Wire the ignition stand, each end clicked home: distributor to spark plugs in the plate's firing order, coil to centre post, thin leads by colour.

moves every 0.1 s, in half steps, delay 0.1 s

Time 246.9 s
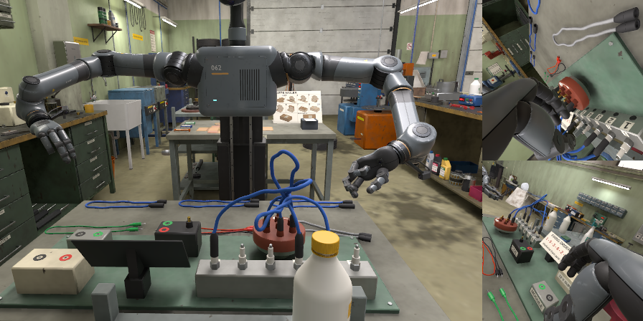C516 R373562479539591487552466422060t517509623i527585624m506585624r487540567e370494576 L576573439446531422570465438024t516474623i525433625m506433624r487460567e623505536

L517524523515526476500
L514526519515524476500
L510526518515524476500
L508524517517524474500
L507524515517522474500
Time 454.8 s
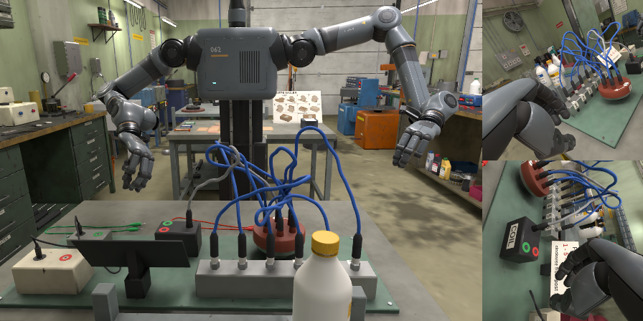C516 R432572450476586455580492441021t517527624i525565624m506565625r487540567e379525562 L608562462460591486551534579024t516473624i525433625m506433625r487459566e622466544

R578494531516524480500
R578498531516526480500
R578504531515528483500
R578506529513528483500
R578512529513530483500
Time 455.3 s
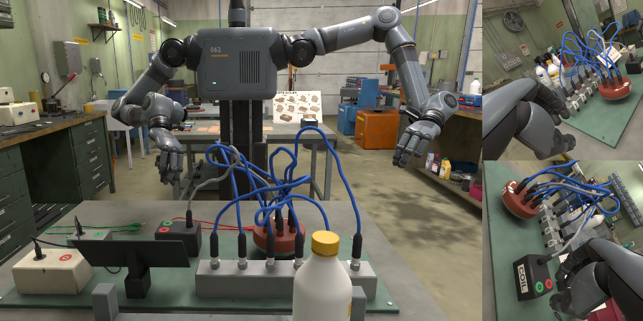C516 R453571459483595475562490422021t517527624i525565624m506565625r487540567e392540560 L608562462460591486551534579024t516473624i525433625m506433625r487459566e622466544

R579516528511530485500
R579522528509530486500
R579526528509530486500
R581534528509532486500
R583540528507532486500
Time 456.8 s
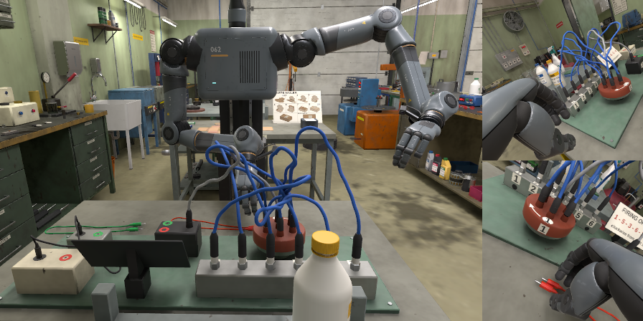C516 R510602478511599497481499402021t517527624i525565624m506565625r487540567e437559559 L608562462460591486551534579024t516473624i525433625m506433625r487459566e622466544

hold
hold
R503504495502498508500
R509512494503498516500
R513514493504498520500
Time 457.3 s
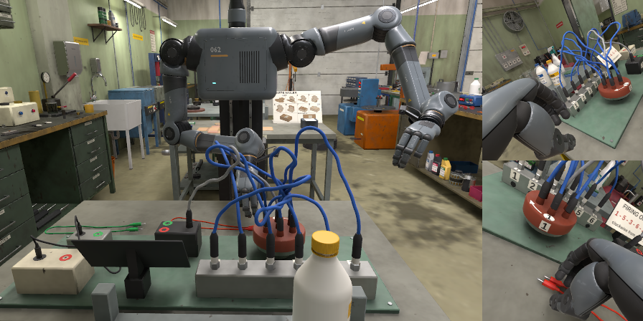C516 R511604478510599497480500402021t517527624i525565624m506565625r487540567e438559558 L608562462460591486551534579024t516473624i525433625m506433625r487459566e622466544

R512516491504498520500
R511520492507500523500
R509522494506500527500
R505518497504500520500e524492470
R502514500502500510500e503496477
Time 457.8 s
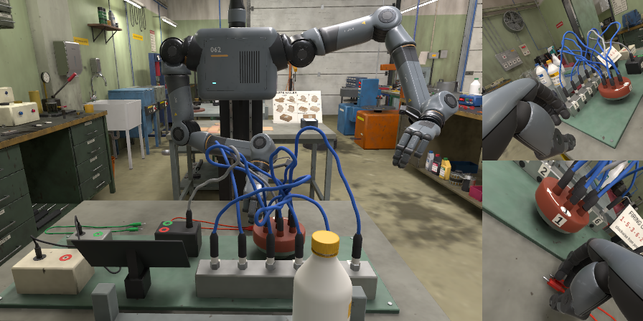C516 R513609476489599502481500402021t517527624i525565624m506565625r487540567e448558551 L608562462460591486551534579024t516473624i525433625m506433625r487459566e621466544

R500508508e493498487
R502502518e491500496
R503502524e493502506
R504504528m500501500e496504511
R504504528
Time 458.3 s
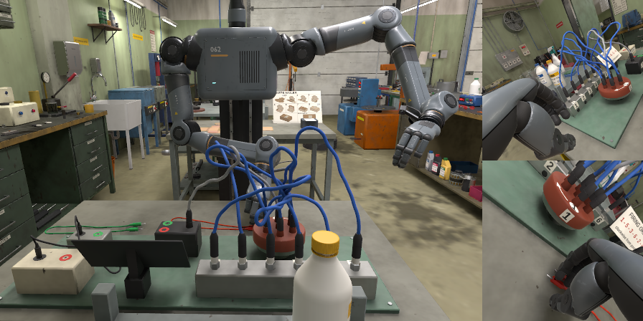C516 R514610479484599502481499402021t517527624i525566625m506565624r487540567e448557548 L608562462460591486551534579024t516473624i525433625m506433625r487459566e622467544

R503502524
R499496515500500488500
R495490505497500476500
R488488490494500471500
R483490479494500473500
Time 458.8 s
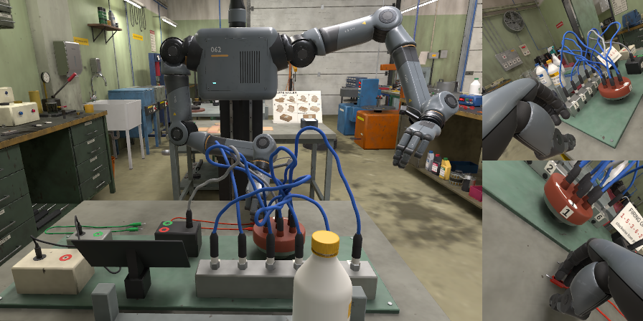C516 R514610483493600501481500402022t517527624i525566625m506566624r487540567e443558552 L608562462460591487551534579024t516473624i525433625m506433625r487459566e622467544

R488494484496500482500
hold
hold
hold
hold
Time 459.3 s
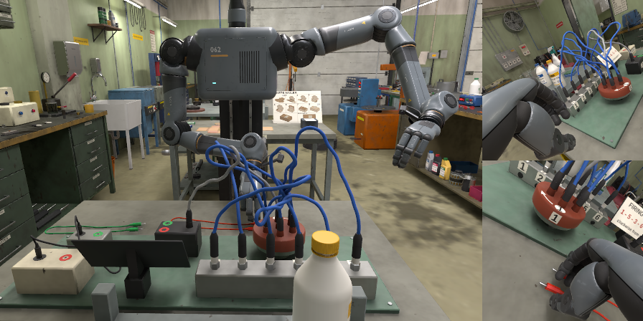C516 R513608480506600499481500402022t517527624i525566625m506566624r487540567e438558555 L608562462460591487551534579024t516473624i525433625m506433625r487459566e622466544

hold
R495502497499492494500
R493506495498484490500
R491508496498482490500
R491508496500484490500
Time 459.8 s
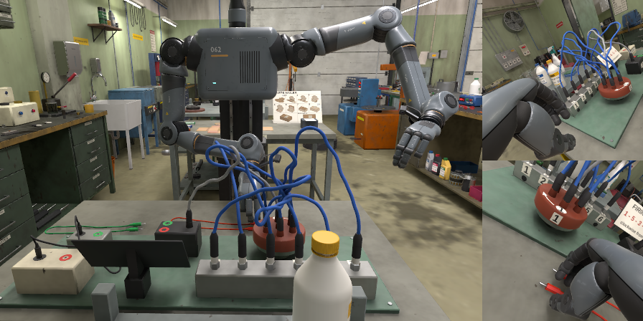C516 R512609480510600498486500401022t517527624i525566625m506566624r487540567e434558555 L608562462460591487551534579024t516473624i525433625m506433625r487459566e622466544

R495512495498490492500
R500518498499496496500e491498494
R502518500
R502512500
hold
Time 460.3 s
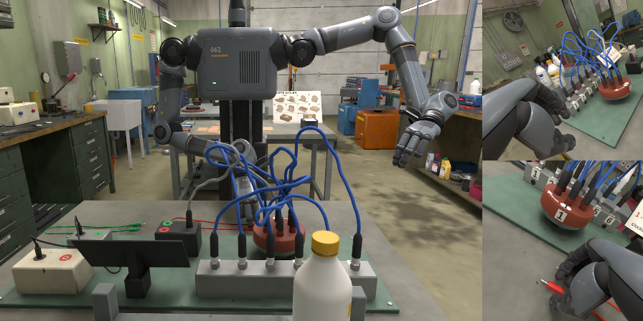C516 R511612479515599499495499400021t517527624i525566625m506565624r487540567e430557554 L608562462460591486551534579024t516473624i525433625m506433625r487459566e622466544

hold
hold
R500504502t500503500i500498500m500499501
R498498502t500504499i500499500m500500501
R499500506t501513496i500494498m500495498r500500498
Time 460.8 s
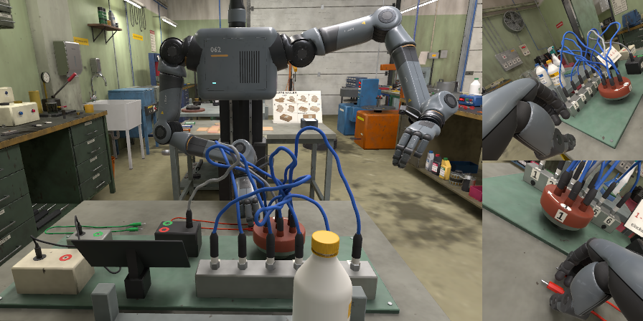C516 R512612479515599498494499400020t517529624i525565625m506565624r487540567e430558554 L608562462460591486551534579024t516473624i525433625m506433625r487459566e622467544

R500502508t502522493i499489497m500490496r500500497
R502504508t503522492i499489496m500489495
R501506504t502514495i499493498m500494498r500500497
R500506502t500502499i500496499m500497499r500500497
Rt499495502i500499500m500499500
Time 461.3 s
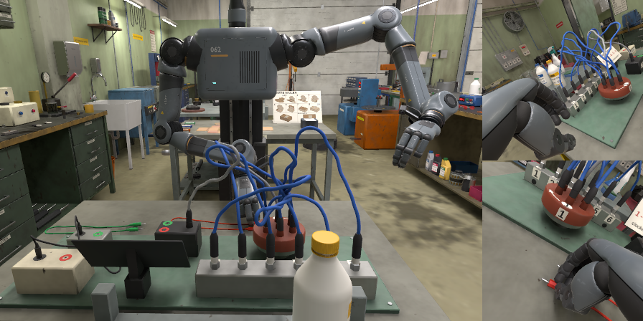C516 R512613481515599498494499400000t518544619i525559623m506559622r487540563e430558555 L608562462460591486551534579024t516473624i525433625m506433625r487459566e622466544

Rt499492503i500501501m500502501r500500497
Rr500501498
Rt500497502m500501501
R498500500t500502499i500500499m500499499r500500501
R498492498t500504498m500499499
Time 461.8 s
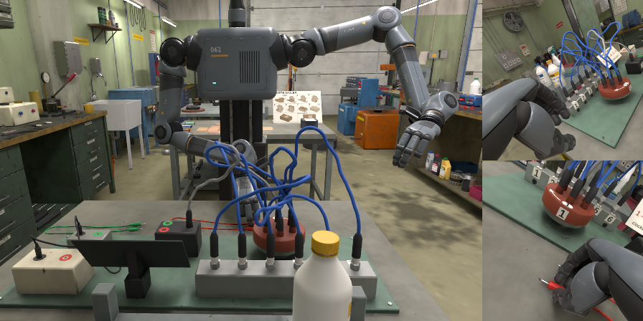C516 R512613481515599499494500400006t517537622i525560624m506560623r487541560e430558555 L608562462460591486551534579024t516473624i525433625m506433625r487459566e622466544

R498492500t500503498i500500499m500500499
R501496504t500500499i500501500m500502500
R500500510i500502500m500502500
R500502512
Rt500497500r500500501
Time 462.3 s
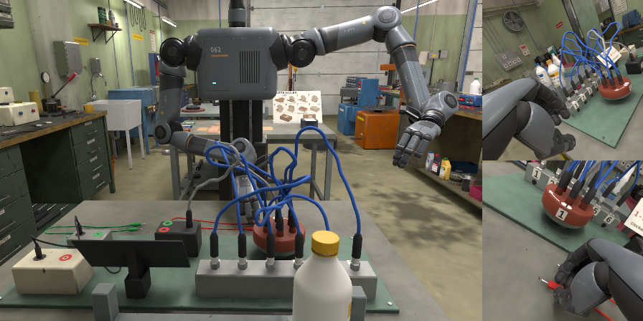C516 R511612482515599499494500400006t517539620i525561623m506562622r487541561e429558556 L608562462460591486551534579024t516473624i525433625m506433625r487459566e622466544

R500504500t500496502i500501501m500501501r500500502
R501508496t500494502i500501501m500502501r500500503
R501508496t500495502i500502501r500500503
hold
Rm500502501
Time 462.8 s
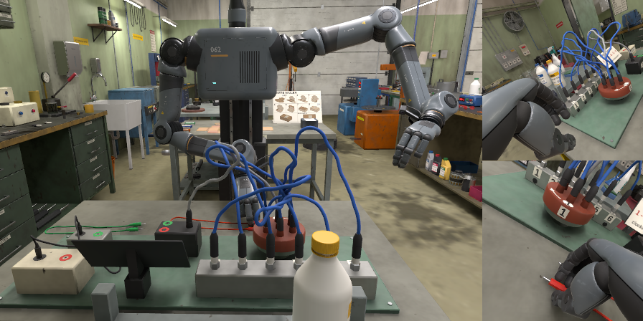C516 R512613482515599499494500400014t517533622i525563624m506563623r487540564e430558556 L608562462460591486551534579024t516473624i525433625m506433625r487459566e622466544

hold
hold
Rm500502502
Rt500498501m500504503r500500502
R500504500t500502501i500496500m500499502
R500504498m500498501
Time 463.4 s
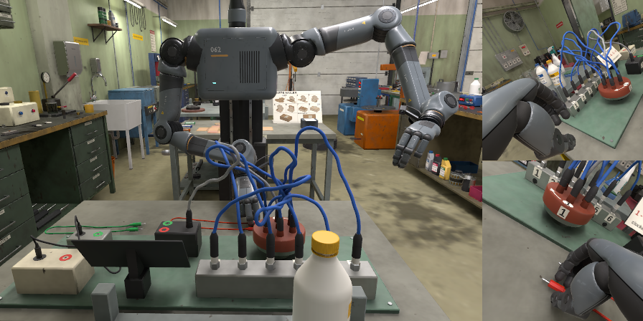C516 R512613482515599499494499400016t517531623i525564624m506563623r487540565e430558556 L608562462460591486551534579024t516473624i525433625m506433625r487459566e622466544

R502506498t500504500m500497501
Rt500505500i500496500m500497501
Rt500505500i500496500m500497501
Rt500502500m500497501
R498506502t500502499i500500499m500501500
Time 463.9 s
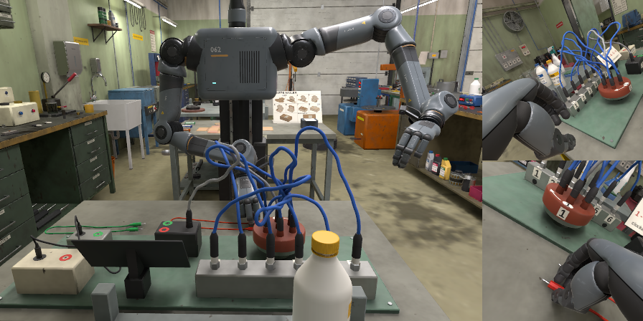C516 R512613481515599498494499400006t517535624i525559625m506558624r487541566e430558556 L608562462460591486551534579024t516473624i525433625m506433625r487459566e622466544

Rt501507497i500498499m500499499r500500499
Rt501512496i500496499m500497499r500500497
R498502502t501513496i500494499m500496499
R498500502i499494498r500500497
R498498500i499493498m500495498r500500497
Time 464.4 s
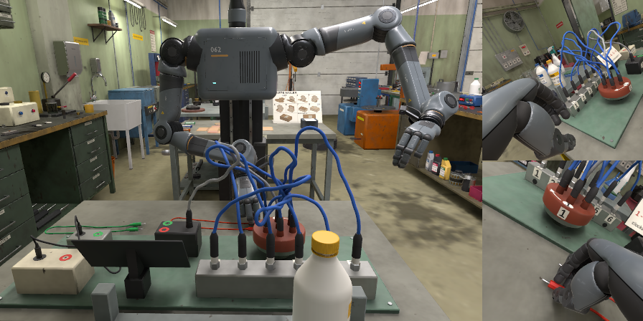C516 R512613481515599499494499400004t517538623i525559625m506558624r487541564e430558556 L608562462460591486551534579024t516473624i525433625m506433625r487459566e622466544

R500492500t501505499i500496499m500497499
R500484500t501504499i500497499r500500497
R500470500r500501498e495498495
R500452500
R500456500
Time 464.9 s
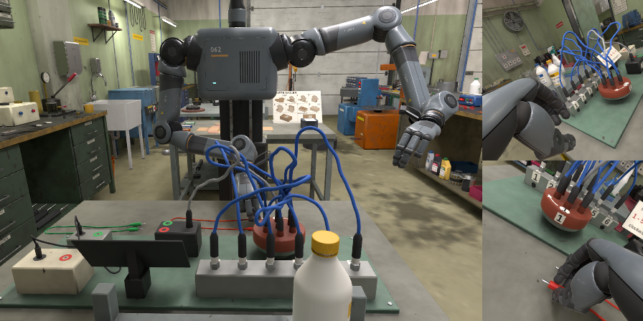C516 R512608482515599499494500400005t517537623i525558625m506558624r487541560e429558556 L608562462460591487551534579024t516473624i525433625m506433625r487459566e622466544

R500480500
R500496500
hold
hold
R498490498498496502500
R493472497499490504500
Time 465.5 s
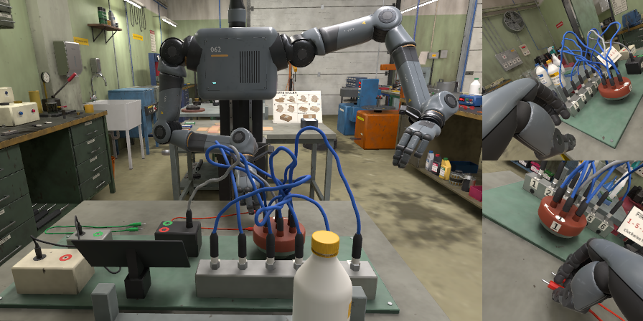C516 R512604482515599499494500400005t517537623i525558625m506558624r487542560e429557556 L608562462460591486551534579024t516473624i525433625m506433625r487459566e622466544

R487464497495482507500
R481468496494472509500
R476474495492468512500
R472474492490466512500e449482472
R467476490490466512500e441476473
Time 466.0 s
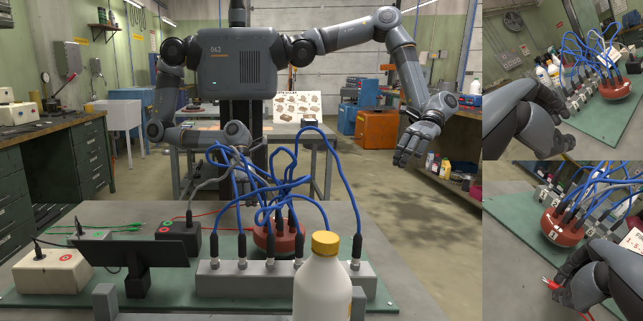C516 R507596480508600496514495401005t517537623i525558625m506558624r487542560e422556552 L608562462460591486551534579024t516473624i525433625m506433625r487459566e622466544

R461478490490466512500e440472478
R455478489488468513500e437468482
R450478488488468513500
R446480487488468513500
R444482485486468513500
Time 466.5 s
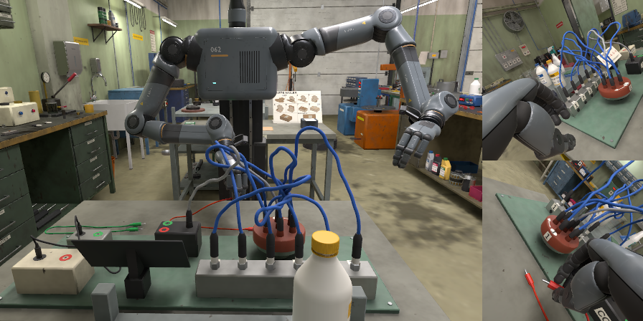C516 R496590477498599487544489411005t517537623i525558625m506558624r487542560e405548546 L608562462460591486551534579024t516473624i525433625m506433625r487459566e622467544

R443482483486468511500
R443482483486468511500
R447484480484468513500
R449488480484470513500e449440490
R451490480484470513500e456440493
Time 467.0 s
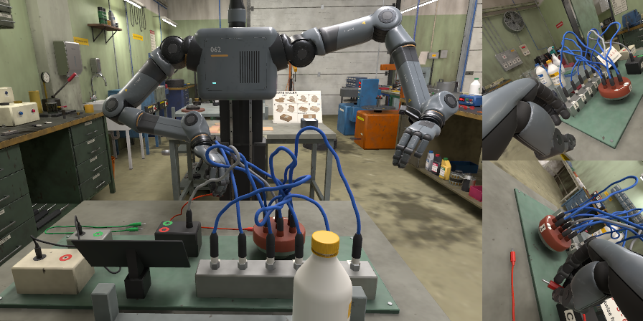C516 R481586472493596472570485431005t517537623i525558625m506558624r487542560e388533545 L608562462460591486551534579024t516473624i525433625m506433625r487459566e622466544

R453490479482470514500e463446498
R457490478480472512500e470452502
R459492478480472512500
R460494476478474513500
R462496475478474511500
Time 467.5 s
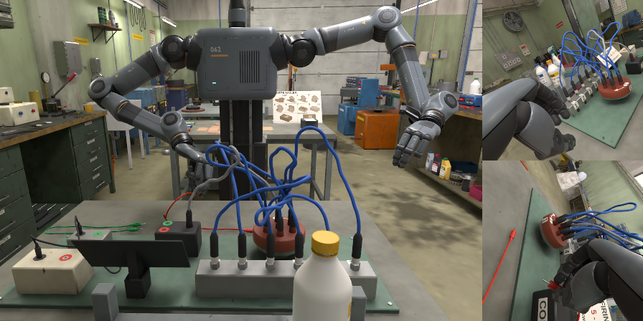C516 R468583466492588454588485455005t517537623i525558625m506558624r487542560e378519544 L608562462460591487551534579024t516473624i525433625m506433625r487459566e622466544

R464498475476474511500
R466498474476474511500
R470500474475476509500
R472502471473476508500
R473504471473476508500
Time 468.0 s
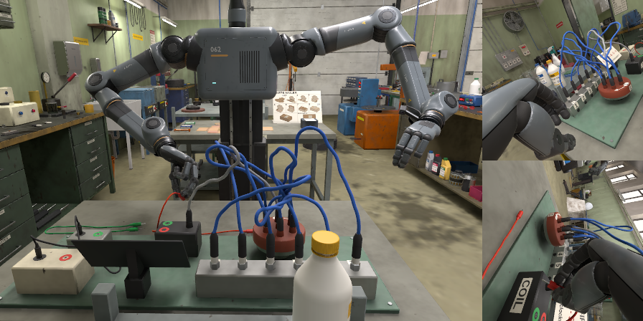C516 R459582458497575434597487481005t517537623i525558625m506558624r487542560e376515548 L608562462460591486551534579024t516473624i525433625m506433625r487459566e622466544

R476504472473476506500
R478504472470478504500
R478508474470478504500
R481508475470478504500
R484508475470480502500
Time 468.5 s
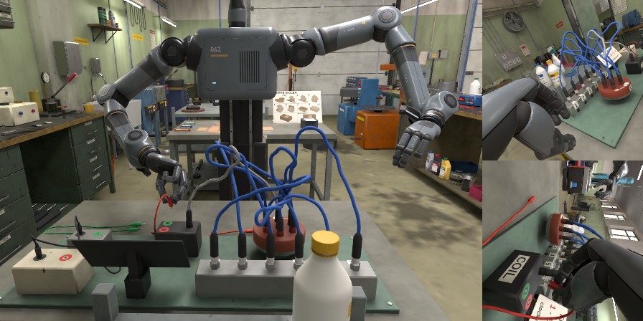C516 R453583450511555417599490506005t517537623i525558625m506558624r487542560e381527557 L608562462460591486551534579024t516473624i525433625m506433625r487459566e622466544

R488510474469480500500
R492510473471480498500
R494512473471480496500
R497512474470480494500
R499512476474482495500
